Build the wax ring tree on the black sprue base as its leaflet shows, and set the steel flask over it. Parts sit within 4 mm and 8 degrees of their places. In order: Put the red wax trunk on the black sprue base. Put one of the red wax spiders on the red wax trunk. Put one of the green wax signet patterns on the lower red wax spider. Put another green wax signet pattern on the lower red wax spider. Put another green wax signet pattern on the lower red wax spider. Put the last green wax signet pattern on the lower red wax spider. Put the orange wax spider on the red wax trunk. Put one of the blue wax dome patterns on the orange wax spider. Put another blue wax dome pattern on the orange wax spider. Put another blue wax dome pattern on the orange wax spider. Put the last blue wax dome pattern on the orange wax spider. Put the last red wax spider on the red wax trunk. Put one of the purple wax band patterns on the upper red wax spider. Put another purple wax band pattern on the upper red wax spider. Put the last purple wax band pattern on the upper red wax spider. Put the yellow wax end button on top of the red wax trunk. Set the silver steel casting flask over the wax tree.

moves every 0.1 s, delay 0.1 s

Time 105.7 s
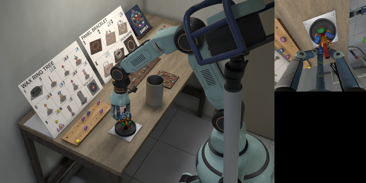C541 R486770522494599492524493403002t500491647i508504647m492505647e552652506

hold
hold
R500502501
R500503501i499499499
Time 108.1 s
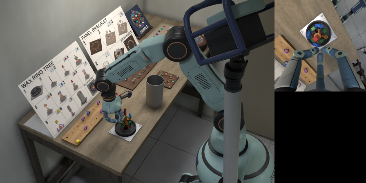C541 R483771520516598507488509401008t500488647i511506646m490506646e542658503

R501500508499511504500
R503500503t500501500
R504500501t500501500i500500501m500500501
R503500501t500500501
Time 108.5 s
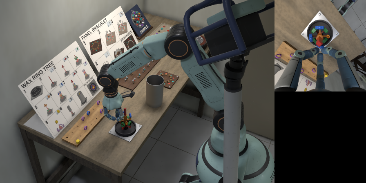C541 R483771522512599503474506404007t500489646i510506646m491506646e543657505

Rt500499500
hold
R500500500
hold
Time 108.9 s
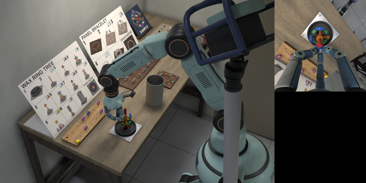C541 R484771523512599504474507404007t500488647i510506647m490506647e544657505

hold
hold
R499499500
R494494498
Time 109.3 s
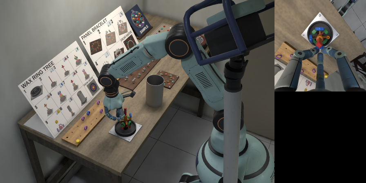C541 R484771523512599504475507404007t500488646i510506647m490506647e544657505

R489490497500501501500t500496500i504502500m496502500
R486491500500508501500
R484493505501518501500
R482499511503530502500
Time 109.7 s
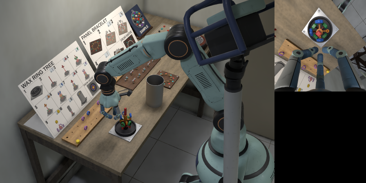C541 R479767522511599503466507406014t500485646i513508647m488507647e543657505

R480506516503539503500
R478509518503545504500
R478509518503547504500
R478509518503547504500
